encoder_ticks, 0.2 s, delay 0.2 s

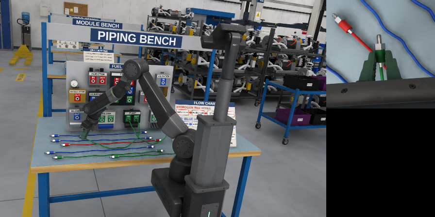R joints -47 51 76 3 31 -5, 546 432 52, 24 30 -92, 76 -65 -1, 15. Torso joints 489. Base. Camera -1044 588 753, 89 -35 -30, -34 -94 11
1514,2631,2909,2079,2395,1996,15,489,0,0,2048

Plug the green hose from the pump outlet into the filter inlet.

1550,2617,2921,1954,2411,2255,0,489,0,0,2048
